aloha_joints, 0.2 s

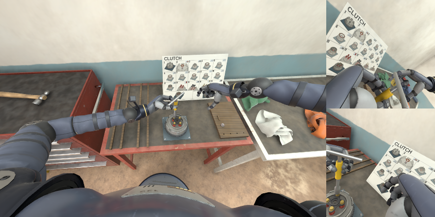R joints 102 62 -122 112 99 -20 12, 506 -165 1016, -8 35 -93, 82 55 14, 47, tips 15 4 124, 15 89 124, 6 44 74, -10 41 66, -22 39 60. L joints 44 44 -81 105 51 12 92, 471 -25 1017, -17 -99 -1, -99 17 3, 9, tips 16 -34 124, 24 -58 126, 7 -58 125, -11 -43 56, -22 -42 51. Torso joints 768. Base. Camera 123 6 1469, 58 5 -82, 8 -100 0
[0.774, 0.773, -1.407, 1.829, 0.898, 0.214, 1.608, 0.09, 0.016, -0.034, 0.124, 0.024, -0.058, 0.126, 0.007, -0.058, 0.125, -0.011, -0.043, 0.056, -0.022, -0.042, 0.051, 1.784, 1.077, -2.129, 1.957, 1.731, -0.348, 0.201, 0.49, 0.015, 0.004, 0.124, 0.015, 0.089, 0.124, 0.006, 0.044, 0.074, -0.010, 0.041, 0.066, -0.022, 0.039, 0.060, 0.768, 0.000, 0.000, 0.000]

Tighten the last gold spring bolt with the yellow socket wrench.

[0.774, 0.786, -1.373, 1.869, 0.915, 0.172, 1.603, 0.00, 0.018, -0.054, 0.116, 0.022, -0.048, 0.122, 0.006, -0.049, 0.121, -0.011, -0.043, 0.055, -0.022, -0.042, 0.051, 1.785, 1.077, -2.130, 1.958, 1.730, -0.348, 0.202, 0.49, 0.016, 0.005, 0.124, 0.014, 0.089, 0.124, 0.006, 0.043, 0.074, -0.010, 0.041, 0.067, -0.021, 0.039, 0.060, 0.768, 0.000, 0.000, 0.000]
